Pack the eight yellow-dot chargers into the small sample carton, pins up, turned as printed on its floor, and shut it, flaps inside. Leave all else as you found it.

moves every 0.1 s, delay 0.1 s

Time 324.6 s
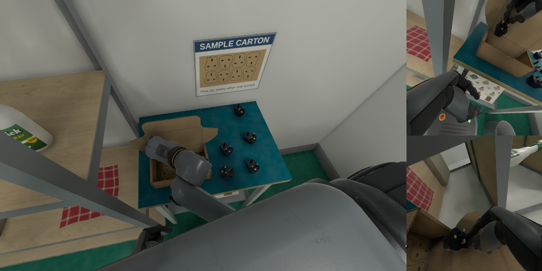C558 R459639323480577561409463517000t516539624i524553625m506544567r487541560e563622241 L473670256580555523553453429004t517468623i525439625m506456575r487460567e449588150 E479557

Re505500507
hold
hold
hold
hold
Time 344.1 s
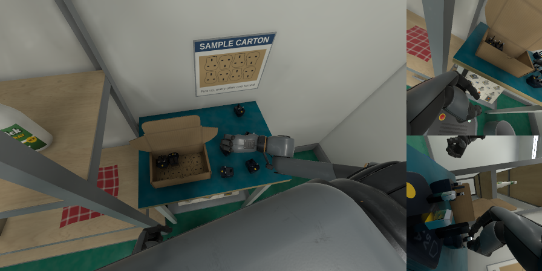C558 R523660341446562557416457467000t517536624i524556625m506544575r487540567e613585271 L472670257580555523553453429004t517468623i525439625m506456575r487460567e449588150 E479557

Rt500505500
Rt501502499i500496498
Rt501505498i499493497m500500498r500500498
Rm500500497r500500497
Rt501507498i499493498
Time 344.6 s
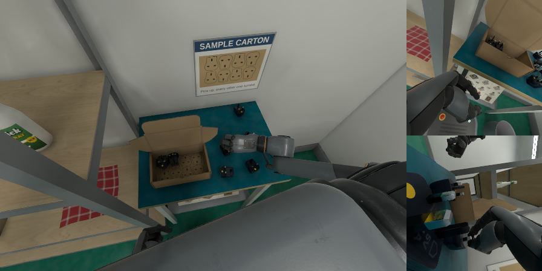C558 R523660341446562557416457467000t517538624i524553625m506544574r487540566e613585271 L472670257580555523553453429004t517468623i525439625m506456575r487460567e449588150 E479557

Rm500500497r500500497
Rm500500497r500500497
hold
R500497500m500500497r500501498
R499479500500501500500
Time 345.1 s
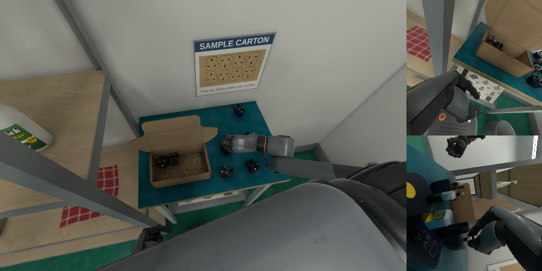C558 R523660341446562557416457467000t516538624i524552625m506544569r487540561e613585271 L472670257580555523553453429004t517468623i525439625m506456575r487460567e449588150 E479557

R498460500500502500500
R496447498499506499500
R491447493497510499500
R482463477497513499500
R474483464497514499500
